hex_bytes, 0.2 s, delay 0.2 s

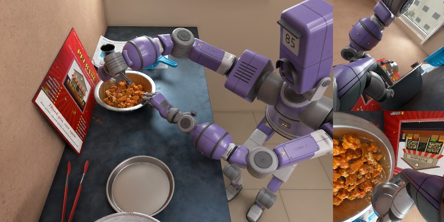R -220 669 884, 22 48 85, -87 49 -5, 79, tips 15 0 124, 22 94 125, 4 94 126, -13 88 122. L -71 737 763, -64 57 51, 43 82 -38, 9, tips 15 -37 124, 21 -61 126, 4 -61 125, -13 -59 122. Camera 1652, 1 72 69, 100 -1 0

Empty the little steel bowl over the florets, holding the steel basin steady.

7CB7EA8207329757B255180080080080080080080080080080080080080380370D8008008009A180080080080081480380080B80D7F57C7801
